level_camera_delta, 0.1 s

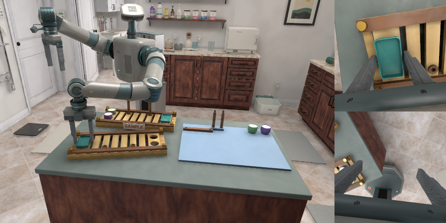R -596 318 1299, 0 100 0, -75 0 66, 128. L -377 590 979, 0 100 0, 99 0 12, 63. Base. Camera 636, 1 40 91, 100 -2 0

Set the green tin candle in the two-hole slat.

R500500500500500500500 L502478500 B500500500
